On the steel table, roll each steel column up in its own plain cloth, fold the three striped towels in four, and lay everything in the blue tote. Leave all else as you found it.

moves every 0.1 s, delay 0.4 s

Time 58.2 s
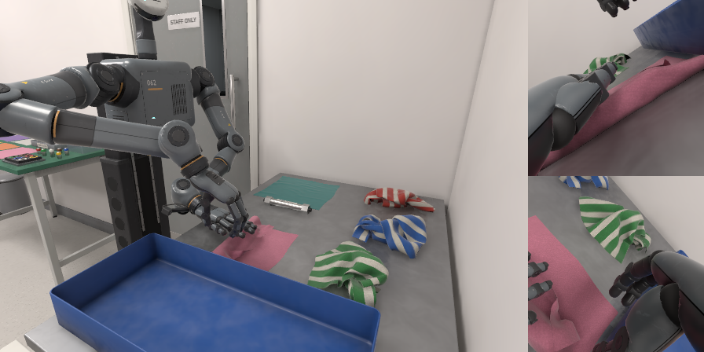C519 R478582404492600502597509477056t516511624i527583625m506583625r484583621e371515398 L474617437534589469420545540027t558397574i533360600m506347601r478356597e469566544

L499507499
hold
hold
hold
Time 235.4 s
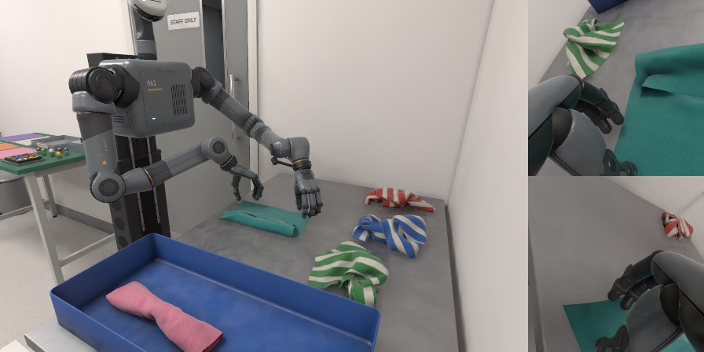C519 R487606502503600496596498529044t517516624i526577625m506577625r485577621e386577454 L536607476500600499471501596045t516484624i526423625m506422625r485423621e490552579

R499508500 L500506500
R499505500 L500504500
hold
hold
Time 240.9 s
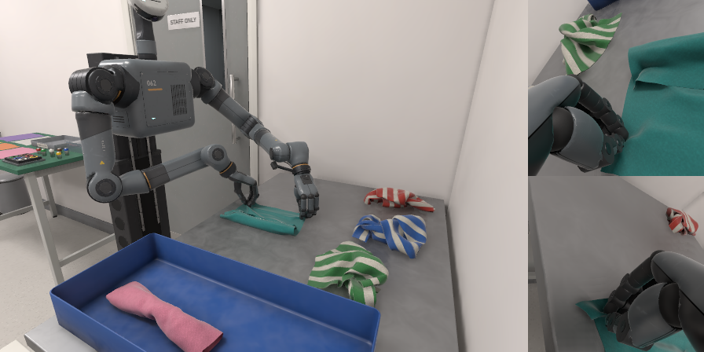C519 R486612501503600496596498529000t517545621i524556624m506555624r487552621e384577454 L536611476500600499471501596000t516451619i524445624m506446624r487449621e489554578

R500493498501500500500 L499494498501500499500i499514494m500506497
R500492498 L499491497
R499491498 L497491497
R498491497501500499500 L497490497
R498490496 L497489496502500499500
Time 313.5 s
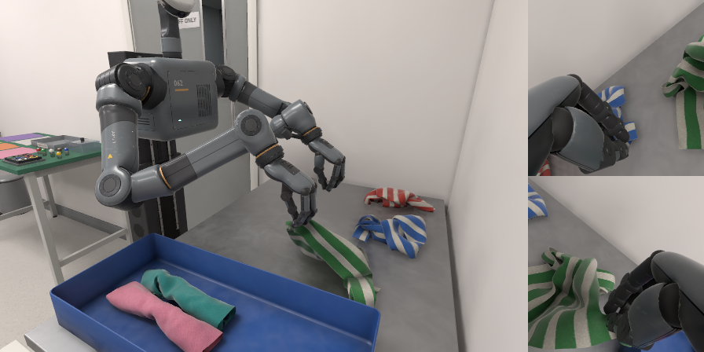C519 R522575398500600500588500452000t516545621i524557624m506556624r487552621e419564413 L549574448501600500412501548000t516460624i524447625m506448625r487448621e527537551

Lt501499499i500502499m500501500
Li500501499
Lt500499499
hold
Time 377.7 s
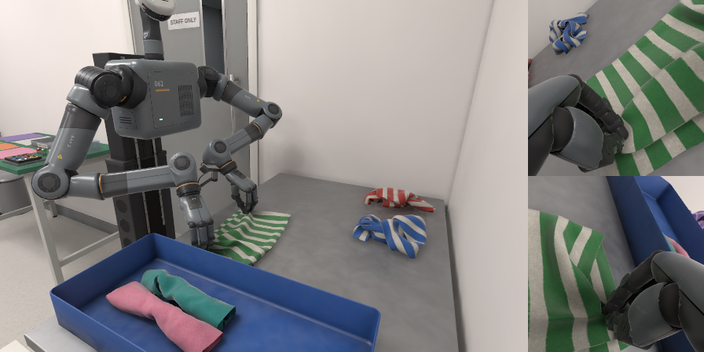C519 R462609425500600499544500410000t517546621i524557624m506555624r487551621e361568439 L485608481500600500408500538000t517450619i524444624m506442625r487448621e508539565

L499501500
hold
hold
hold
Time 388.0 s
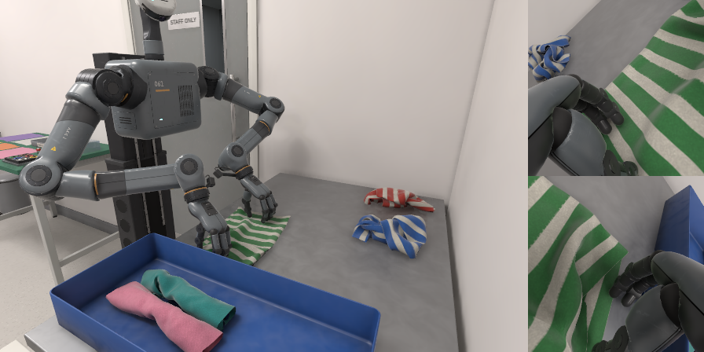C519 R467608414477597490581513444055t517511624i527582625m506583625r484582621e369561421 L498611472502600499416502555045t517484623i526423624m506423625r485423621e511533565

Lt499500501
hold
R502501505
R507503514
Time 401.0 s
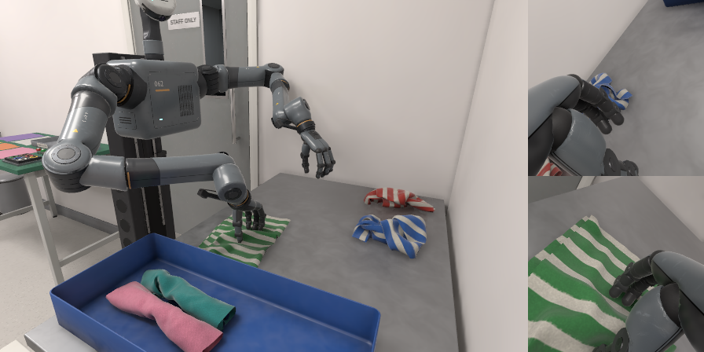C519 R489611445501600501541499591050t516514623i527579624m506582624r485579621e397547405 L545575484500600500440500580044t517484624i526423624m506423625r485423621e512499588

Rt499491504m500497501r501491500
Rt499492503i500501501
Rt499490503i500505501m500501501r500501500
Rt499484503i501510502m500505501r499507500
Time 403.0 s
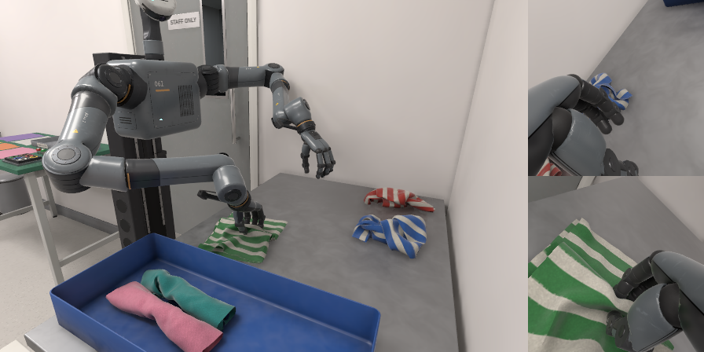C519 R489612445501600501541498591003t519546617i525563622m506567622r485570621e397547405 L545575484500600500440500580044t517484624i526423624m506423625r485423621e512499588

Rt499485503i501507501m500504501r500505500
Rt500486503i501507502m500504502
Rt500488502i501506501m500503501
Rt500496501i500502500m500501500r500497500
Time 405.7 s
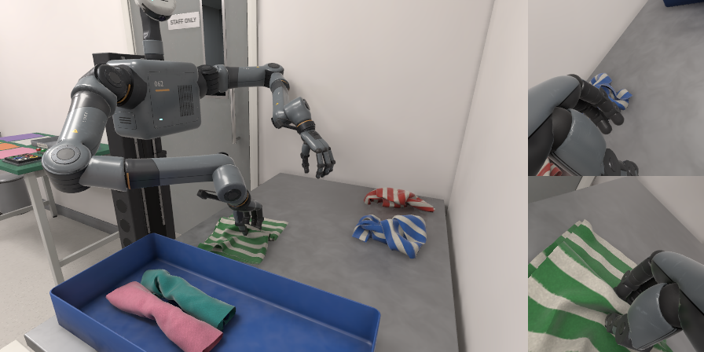C519 R489612445501600502541498591000t518544620i525560624m506561624r487557621e397547405 L545575484500600500440500580044t517484624i526423624m506423625r485423621e512499588

R499502500
R499499500
R500495500
R500490501t503523488r500499500
R500487501
R500487500
R500486499
R501483499500501500500
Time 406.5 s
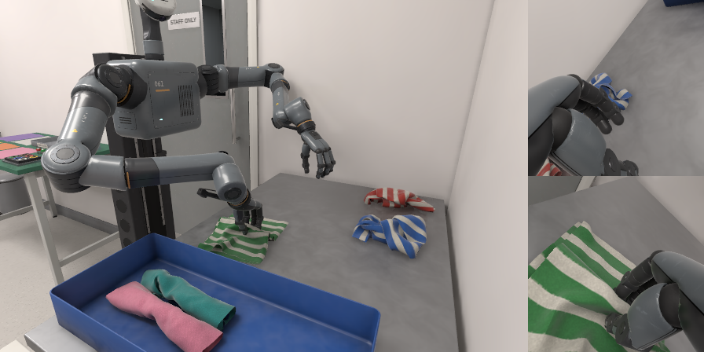C519 R489609445501600502541498591000t518544620i525560624m506560624r487556621e397547405 L545575484500600500440500580044t517484624i526423624m506423625r485423621e512499588

R502482499500502500500
R502480499501503500500
R502478498501503500500
R503477498
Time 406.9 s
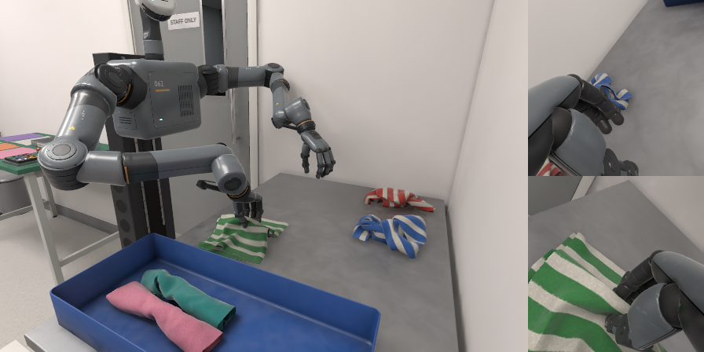C519 R489603445501600502541498591000t518544620i525560624m506560624r487556621e396544403 L545575484500600500440500580044t517484624i526423624m506423625r485423621e512499588

R504477498500502500500
R504477498501503500500
R504478497501503500500
R504480497501505500500
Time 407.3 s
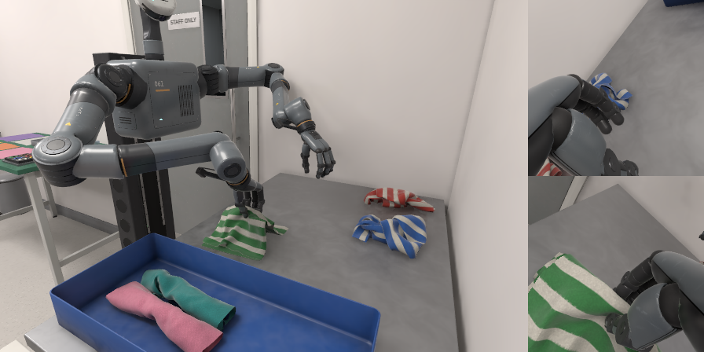C519 R491594444501600502545497589000t518544620i525560624m506560624r487556621e396542402 L545575484500600500440500580044t517484624i526423624m506423625r485423621e512499588

R504480497501508499500
R505480497501509499500
R505482497501508499500
R506482497501508499500
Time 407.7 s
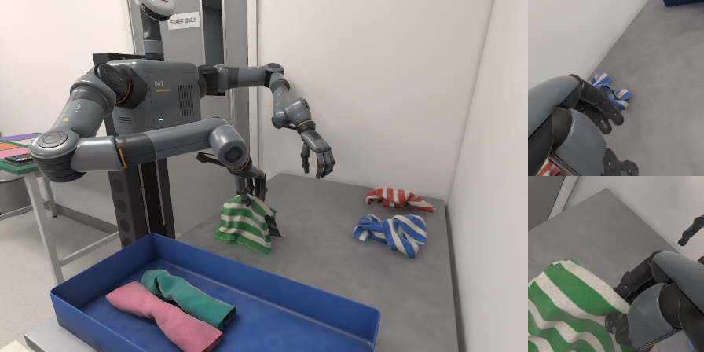C519 R493584443502600503550496587000t518544620i525560624m506560624r487556621e396539400 L545575484500600500440500580044t517484624i526423624m506423625r485423621e512499588

R507482496501509499500
R507481496501509499500
R506484497501508500500e501493497
R503491498500504500500e501494497
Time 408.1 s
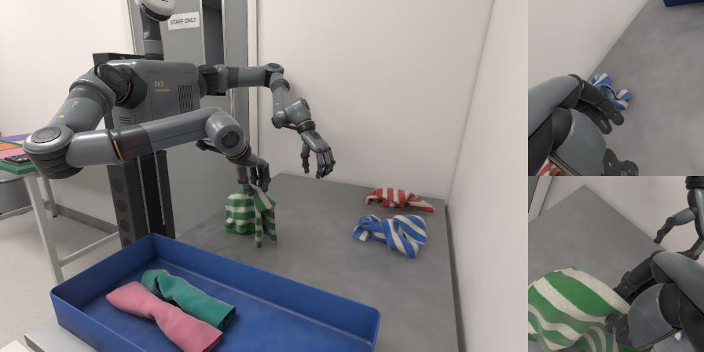C519 R495576442504600505560494580000t517544620i525560624m506560624r487556621e395537399 L545575484500600500440500580044t517484624i526423624m506423625r485423621e512499588

Le500496500
hold
R500500500
hold
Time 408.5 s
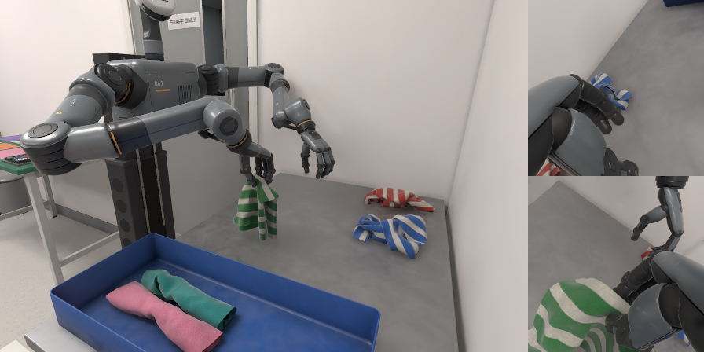C519 R497570441505600505568493573000t517544620i525560624m506560624r487556621e395535398 L545575484500600500440500580044t517484624i526423624m506423625r485423621e512499588

hold
hold
hold
hold
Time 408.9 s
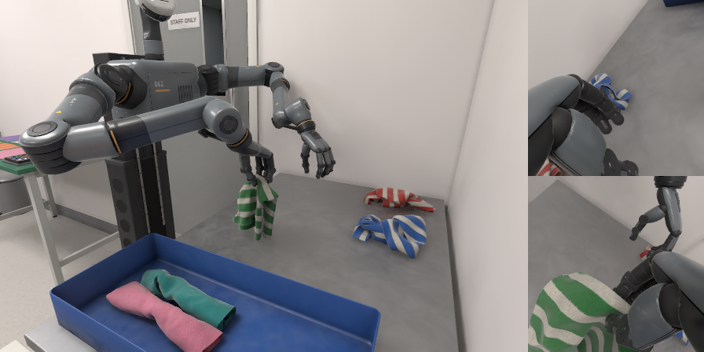C519 R498570441505600505568493573000t517544620i525560624m506560624r487556621e395534398 L545575484500600500440500580044t517484624i526423624m506423625r485423621e512498587

hold
hold
hold
hold
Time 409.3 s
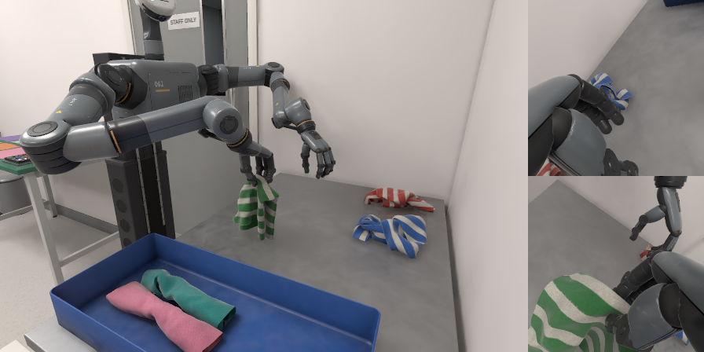C519 R498570441505600505568493573000t517544620i525560624m506560624r487556621e395534398 L545575484500600500440500580044t517484624i526423624m506423625r485423621e512498587

hold
hold
hold
hold
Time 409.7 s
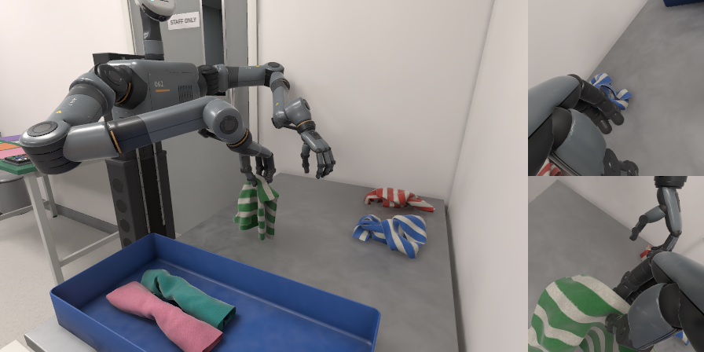C519 R498570441505600505568493573000t517544620i525560624m506560624r487556621e395534398 L545575484500600500440500580044t517484624i526423624m506423625r485423621e512498587

hold
hold
hold
hold
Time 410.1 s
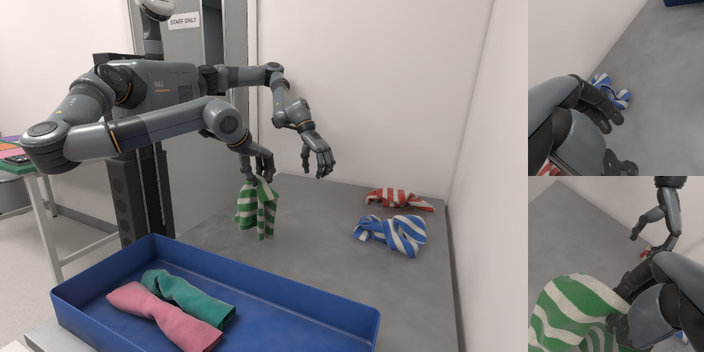C519 R498570441505600505568493573000t517544620i525560624m506560624r487556621e395534398 L545575484500600500440500580044t517484624i526423624m506423625r485423621e512498587

hold
hold
hold
hold
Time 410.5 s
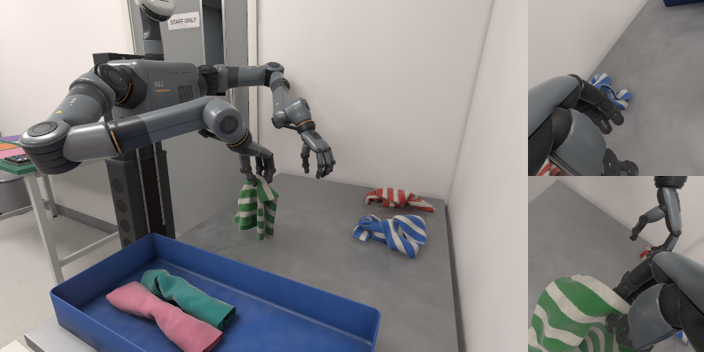C519 R498570441505600505568493573000t517544620i525560624m506560624r487556621e395534398 L545575484500600500440500580044t517484624i526423624m506423625r485423621e512498587

hold
hold
hold
R500502500500498500500 L492496502500504499500r500499500
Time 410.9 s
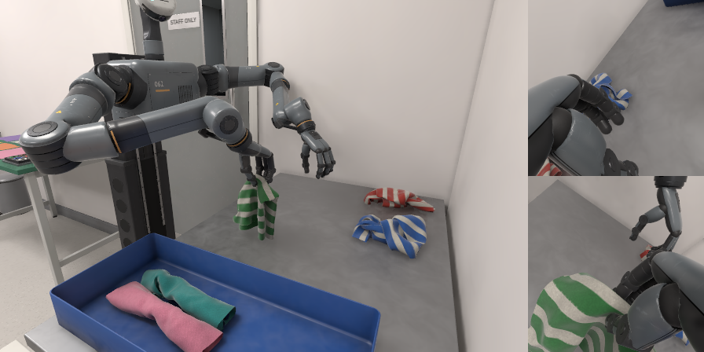C519 R498570441505600505568493573000t517544620i525560624m506560624r487556621e395534398 L545575484500600500440500580044t517484624i526423624m506423625r485423621e512498587

R501505500500496500500 L484493504499509497500t500501500i500499500m500499500
R501506500499495501500 L480491504499512496500r500499500
R501505500499495501500 L479492503499512497500t500502500i500498500m500498500r500499500
R501505500499495500500 L479493501499512497500m500499500r500499500
R501506499499495500500 L478493499499512497500m500499500r500498500
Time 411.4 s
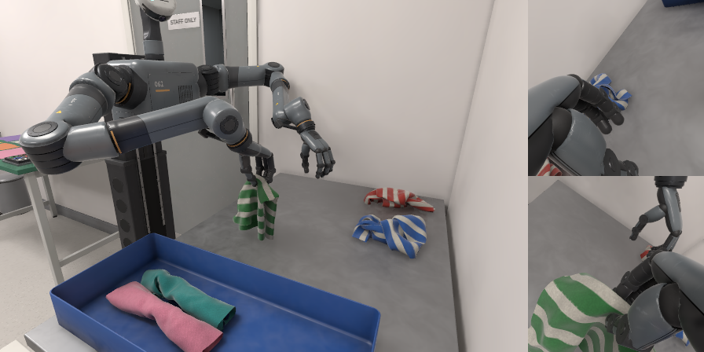C519 R498570441505600505567493574000t517544620i525560624m506560624r487556621e396534398 L543574484501600500444501583044t517484624i526423624m506423625r485423621e511497590

R501506499499495501500 L477493499499511497500
R501505499499495501500 L477494498499511497500t500501500i500499500m500499500
R501505500499495501500 L477495498499511496500
R501505500499495500500 L476495497499512496500t500502500i500499500m500499500r500499500
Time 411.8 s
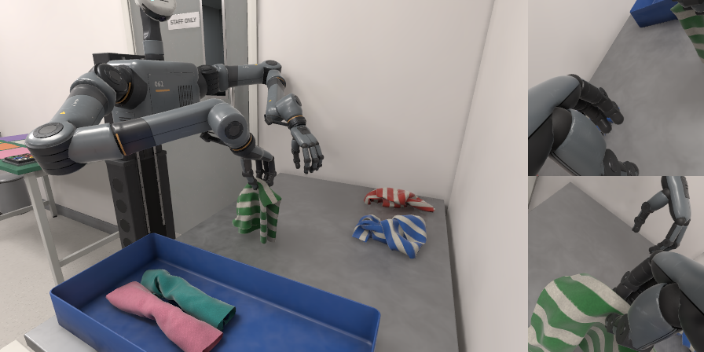C519 R498573441504600504562494578000t517544620i525560624m506560624r487556621e398535398 L535571485506600498458505590047t517485624i526421624m506421625r485422621e509495593

R501505500499496500500 L474495496500512496500m500499500
R501505499 L470495494500512496500i500499500m500499500r500499500
R501505499500498500500 L467495491500513495500m500499500r500499500e503498493
R501506499500498500500 L464496489500513495500t500501500i500498500m500499500r500499500e505498489
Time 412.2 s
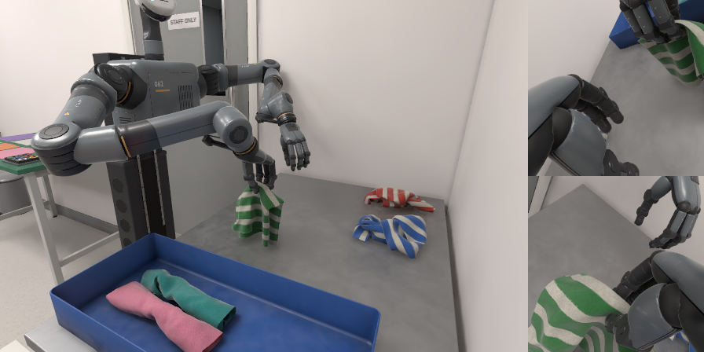C519 R498575440502600503556496583000t517544620i525560624m506560624r487556621e401535399 L525568484511599495474508596049t517486624i527421624m506420625r484420621e508494595

R502506500500498501500 L463496488501513495500m500499500e506501485
R502506499 L464497486501512495500t500501500m500499500r500499500e508504483
R501504499499498500500 L467497485500512495500e508504480
R501503500 L470497485500513495500t500501500i500499500m500499500r500499500
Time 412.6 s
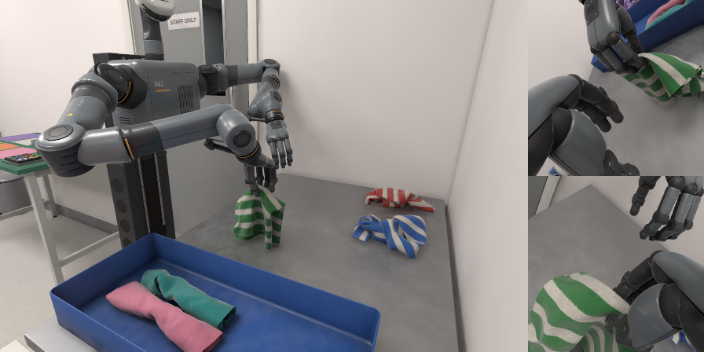C519 R499578440502600502551497586000t517544620i525560624m506560624r487556621e402536400 L511566480518598491496510599051t517487624i527420624m506419625r484419621e509493593

R501502500499498500500 L475498486500513495500m500499500r500499500
R500502500 L481499486500512495500
R500501500500499500500 L487501487501510496500
L491503487501508497500t500501500
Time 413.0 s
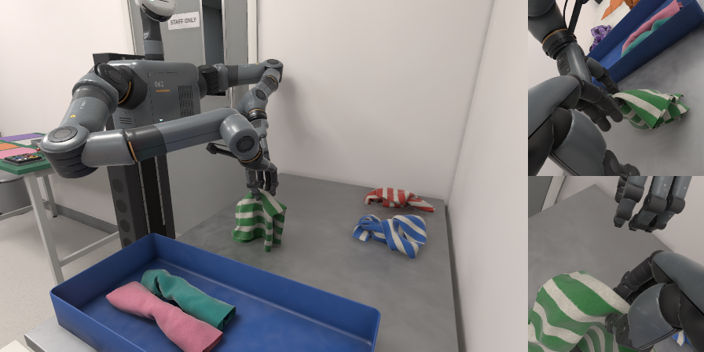C519 R500580440501600502549498587000t517544620i525560624m506560624r487556621e404537400 L496564474524597489515508599053t517488624i527418624m506418625r484418621e513495585

L494507487501507497500
L495510488501506497500
L497512488500506497500
L500514488500506497500
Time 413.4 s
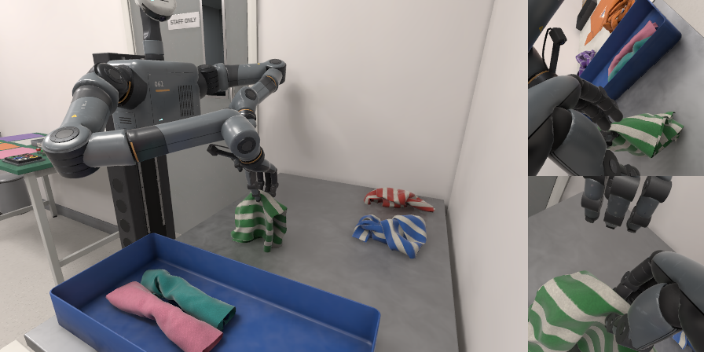C519 R500581440501600501548498588000t517544620i525560624m506560624r487556621e404537400 L489564468528595485530506595054t517489624i527418624m506418625r484418621e515495579

L503516489501507497500
L504516490501506497500
L503510493500504498500
L501504498
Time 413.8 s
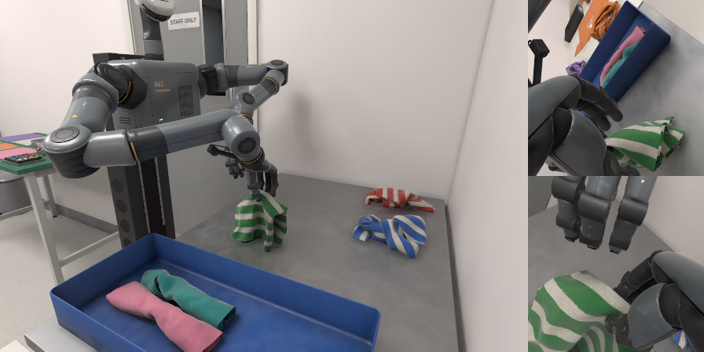C519 R500581440501600501548498588000t517544620i525560624m506560624r487556621e404537400 L488569462531594484541503591055t517489624i527418624m506418625r484418621e517498570

L501500501500500500500
L500500501
L500500500500501500500t500502500i500498500m500497500r500497500
L501504499499506499500
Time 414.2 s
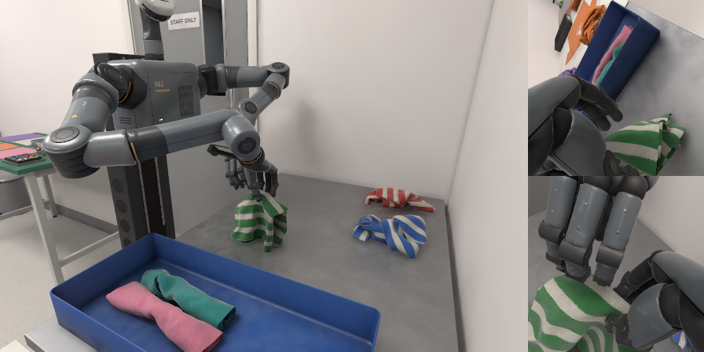C519 R500581439501600501548498588000t517544620i525560624m506560624r487556621e404537400 L489574458533593482548500588055t517489624i527418624m506418625r484418621e517499566

L502509498498511498500t500502500i500498500
L502511498497514497500t500503500i500497500m500498500r500498500
L502510498497515497500m500498500r500498500
L501510498497515497500t500504500i500496500m500497500r500497500
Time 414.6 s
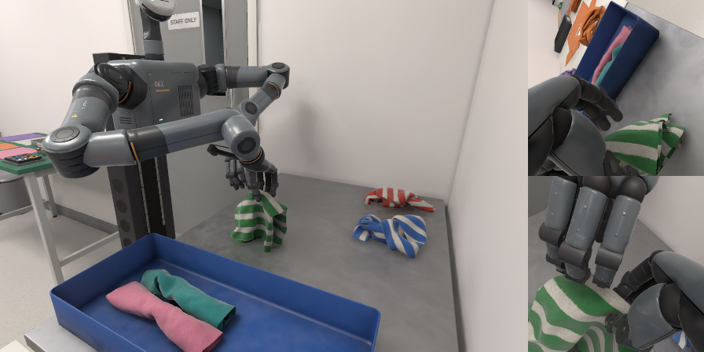C519 R500581440501600501548498588000t517544620i525560624m506560624r487556621e404537400 L489574458533593481549500587057t517490624i527417624m506416625r484416621e517499566

L502510497498514498500
L502511497498515498500t500504500i500497500m500496500r500497500
L502511497497515497500i500498500r500497500
L502511498497514497500t500503500i500497500m500496500r500496500
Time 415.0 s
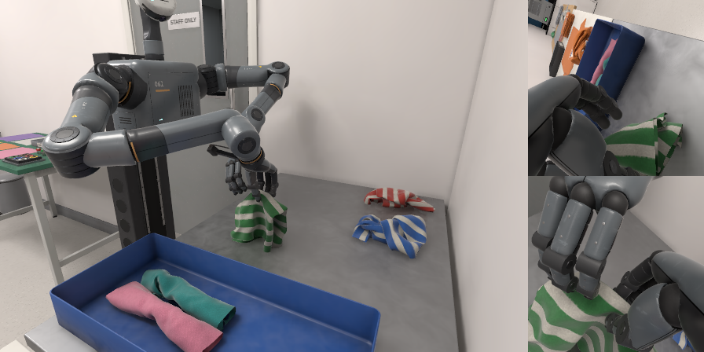C519 R500581440501600501548498588000t517544620i525560624m506560624r487556621e404537400 L490579457532590471566501575062t517493624i527414624m506414625r484414621e517497564

L502510499498513498500
L501506499499509499500
Lt500501500
hold
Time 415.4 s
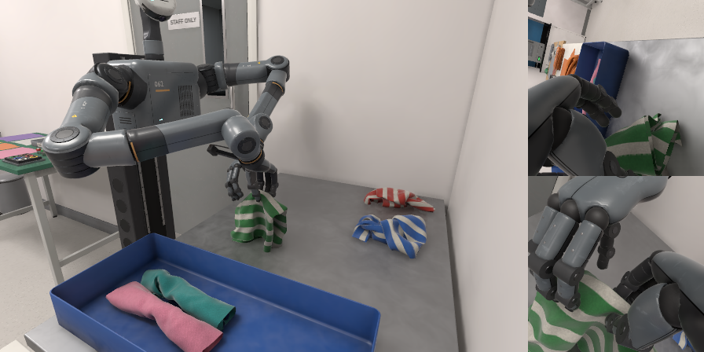C519 R500581439501600501548498588000t517544620i525560624m506560624r487556621e404537400 L491584455528588461581500558070t517497624i527410624m506410625r484410621e517492558

hold
hold
L501504498
L503508496
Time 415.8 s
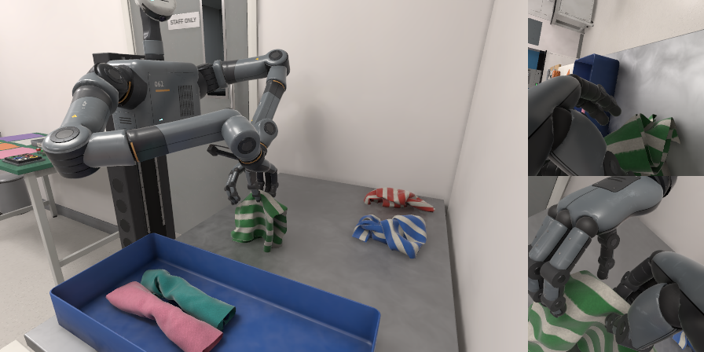C519 R500581439501600501548498588000t517544620i525560624m506560624r487556621e404537400 L491586455525587457587500549073t516498624i528409624m506408625r483408621e516488554

L504510495
L504510496
L502506498
hold
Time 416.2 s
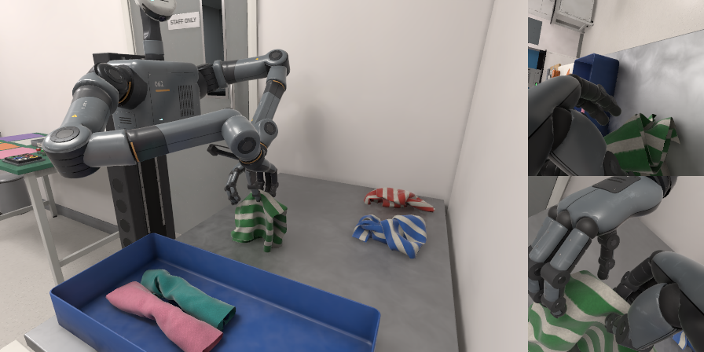C519 R500581440501600501548498588000t517544620i525560624m506560624r487556621e404537400 L491587454525587457587500550074t516499624i528409624m506408625r483408621e516490553

hold
Lt500498500i500502500m500503500r500503500
Lt500497500i500503500m500501500r501507500
Lt501487501i499509501m500504500
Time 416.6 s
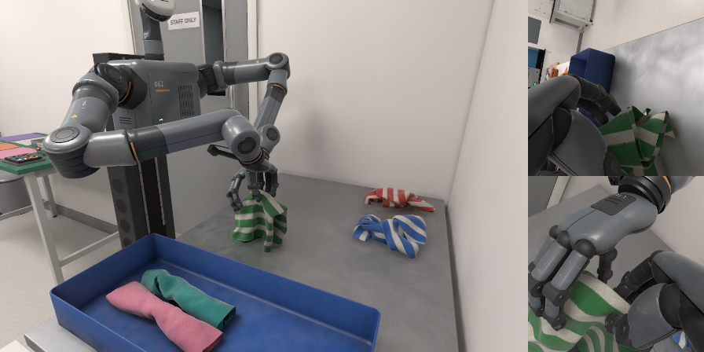C519 R500581439501600501548498588000t517544620i525560624m506560624r487556621e404537400 L493590453525587457587500550074t516499624i528409624m506408625r483408621e516492552

Lt500499500i500502500m500501500r500501500
Lt500491500i500506500m500504500r500504500
Lt500503499i500499500m500502500r500499500
Lt500497500i500504500m500502500r500504500
Lt501487499i499509500m500506500r501506500
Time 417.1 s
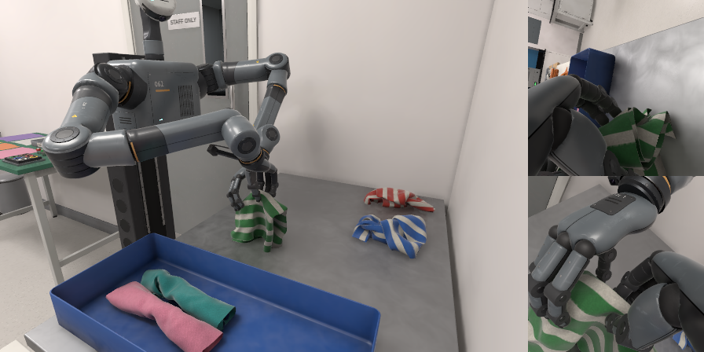C519 R500581440501600501548498588000t517544620i525560624m506560624r487556621e404537400 L493590453525587457587500550063t517492624i527414625m506410625r484414621e516492552

Lt501479498i499514499m500508499
Lt501478496i499514498m500509499r501506500
Lt501487497i499510498m500508499r501506500
Lt500498500i500502500m500504500r500503500
Lt499512502i501493501m500499500r500498500
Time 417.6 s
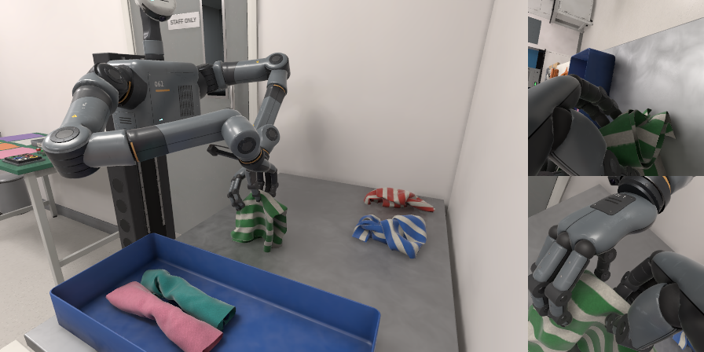C519 R500581440501600501548498588000t517544620i525560624m506560624r487556621e404537400 L493590453525587457587500550049t517484624i526421625m506416625r484419621e516492552

Lt499518503i501488502m500495501r500495500
Lt499516502i501489501
hold
Lt500504500i500498500
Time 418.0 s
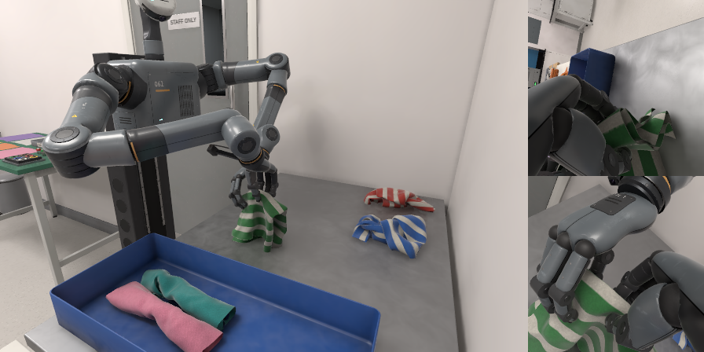C519 R500581440501600501548498588000t517544620i525560624m506560624r487556621e404537400 L493590453525587457587500550023t518468621i525432623m506424624r485424621e516492552

hold
Lt500498500i500503500m500503500r500502500
Lt500493500m500501500r500505500
Lt500498500i500502500m500502500r500502500
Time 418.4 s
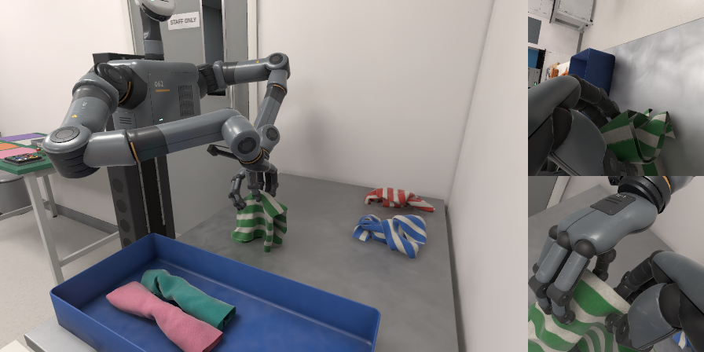C519 R500581440501600501548498588000t517544620i525560624m506560624r487556621e404537400 L493590453525587457587500550050t517486624i527420625m506419625r484420621e516492552

Lt500495500i500503500m500502500r500505500
Lt501490498i499507499m500504499r500505500
Lt501480496i499512498m500507499
Lt502472492i499516497m500510498r500504500
Lt502477493i499514497m500510498r500505500
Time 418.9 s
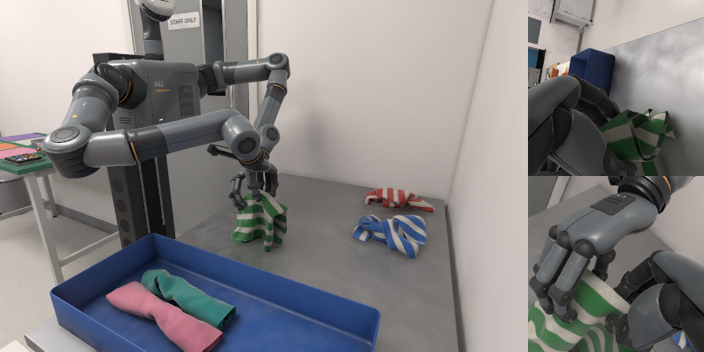C519 R500581440501600501548498588000t517544620i525560624m506560624r487556621e404537400 L493590453525587457587500550045t517483624i526422625m506421625r485423621e516492552

Lt502485495i499511497m500509498r501506500
Lt500497500i500505499m500506500r501507500
Lt500499501r501506500
Lt500500501i500505500r500505500
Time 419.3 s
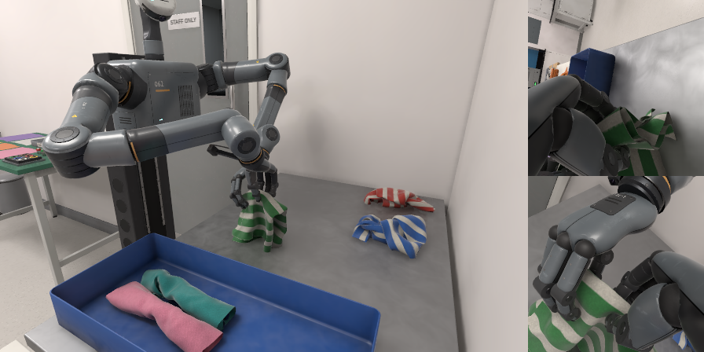C519 R500581440501600501548498588000t517544620i525560624m506560624r487556621e404537400 L493590453525587457587500550011t518460619i525436623m506430623r485428621e516492552

Lt500497500i499506499m500503500r500505500
Lt500493498i499508498m500504499
Lt501490496i499509497m500505499r500504500
Lt502485493i499513495m500506498
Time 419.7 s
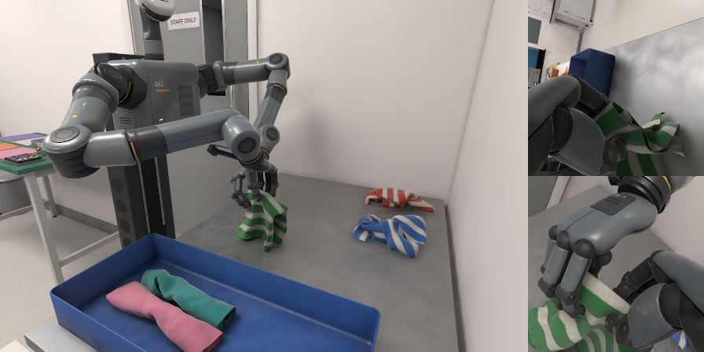C519 R500581440501600501548498588000t517544620i525560624m506560624r487556621e404537400 L493590453525587457587500550002t518457619i525439623m506437623r486436621e516492552

Lt502484493m500506498r500503499
Lt502484493i499514495m500506498
Lt502483492i499515495
Lm500506498r500502500
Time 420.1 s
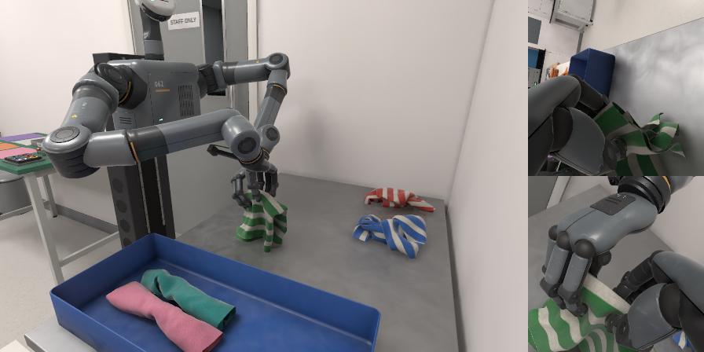C519 R500581440501600501548498588000t517544620i525560624m506560624r487556621e404537400 L493590453525587457587500550000t518457619i525440623m506440623r486440622e516492552

Lt502483492i499516494m500507498r500503500
Lt502482492
Li499516494
Lt502481491i499517494m500507497r500502500
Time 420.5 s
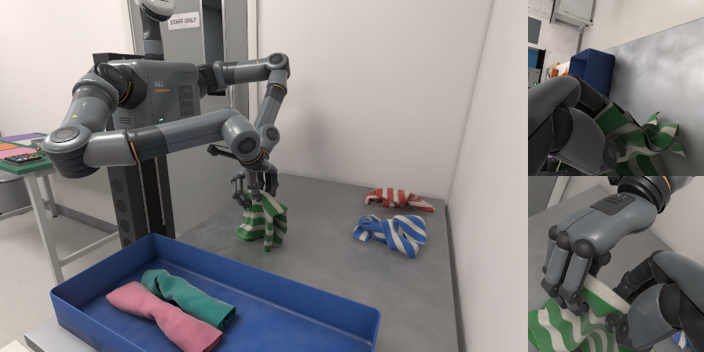C519 R500581440501600501548498588000t517544620i525560624m506560624r487556621e404537400 L493590453525587457587500550000t518456620i525440624m506441623r486442621e516492552

Lr500502500
Lr500503499
Lt502480491m500508497
Li499517493
hold
Lt503479490i499518493r500503500
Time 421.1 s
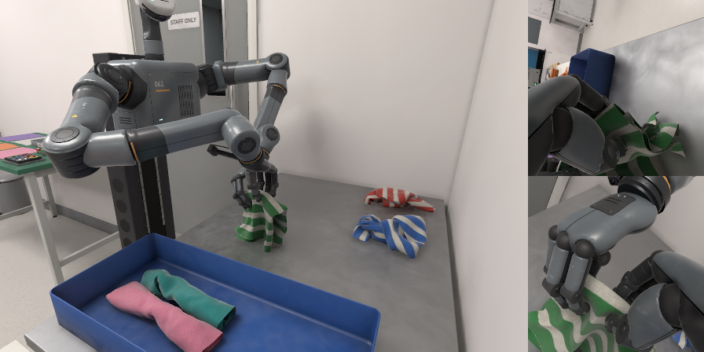C519 R500581440501600501548498588000t517544620i525560624m506560624r487556621e404537400 L493590453525587457587500550000t518456620i525440624m506441624r487443622e516492552

Lm500508497
hold
Li498519493
Rt503523489 Lm500509496
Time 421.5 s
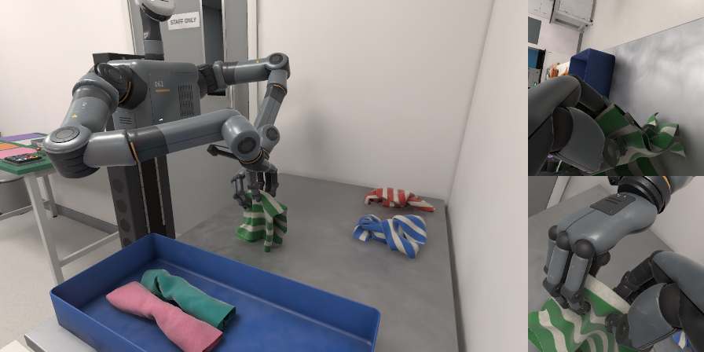C519 R500581440501600501548498588000t518544620i525560624m506560624r487556621e404537400 L493590453525587457587500550000t518457621i525440625m506442624r487445622e516492552

Rt502515493i499487495m500494497r500501500
Rt500499500i500496499m500499500r500505500 Lt503478489r500503499
Rt499488502i500502500m500502500r499507500 Li498519492
Rt499486503i500503500m500503500
Rt499487503i500504501m500503501
Ri500503501m500503501r500503500
Rt500496500i500504500m500504500r500504500
Ri500502500m500503500
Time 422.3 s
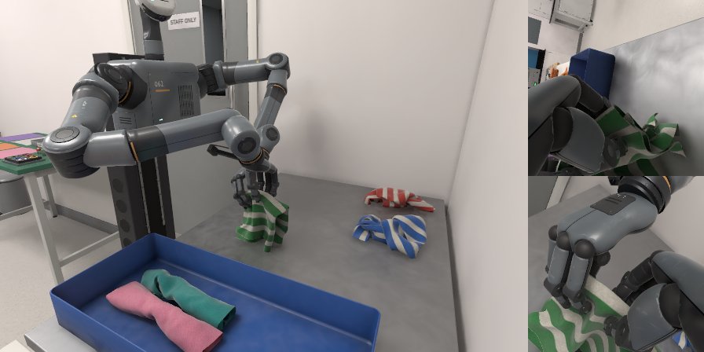C519 R500581440501600501548498588006t517538622i525561624m506561624r486561621e404537400 L493590453525587457587500550000t518457621i525441625m506442624r487446622e516492552

hold
Rt500498500i500502500m500502500r500502500
Rt500497500i500504500m500504500r500504499
hold
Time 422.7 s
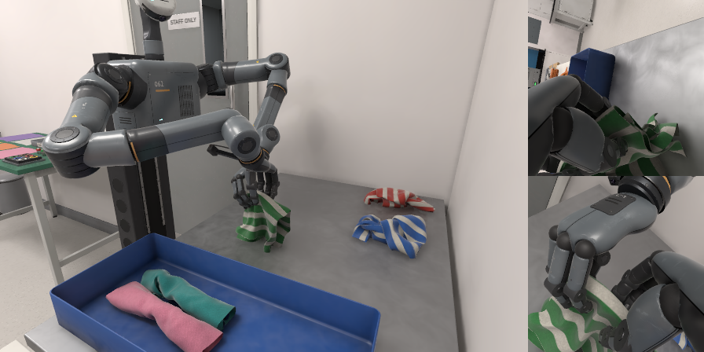C519 R500581439501600501548498588022t516527623i525566625m506566624r486566621e404537400 L493590453525587457587500550000t518457621i525441625m506442624r487447621e516492552

Ri500502500m500502500r500502500
Rt500498500i500502500m500502500r500502500
Rt500496500i500503500m500503500r500503500
Rm500503500
